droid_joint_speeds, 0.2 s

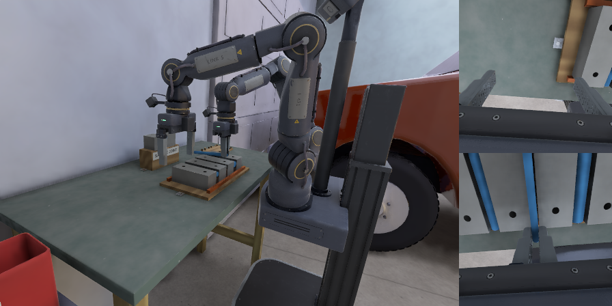R joints -46 44 16 86 -20 72 70, 315 152 934, -4 0 -100, 0 -100 0, 9. L joints 51 0 32 102 -20 72 -14, 348 390 974, 0 0 -100, 0 -100 0, 110. Torso joints 424. Base. Camera -53 894 1167, 41 -87 -27, -89 -44 7

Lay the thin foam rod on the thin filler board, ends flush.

[0.01, 0.04, -0.01, 0.03, 0.00, -0.07, 0.01, 0.93, 0.00, 0.00, 0.00, 0.00, 0.00, 0.00, 0.00, 0.00, 0.000, 0.000, 0.000, 0.00]
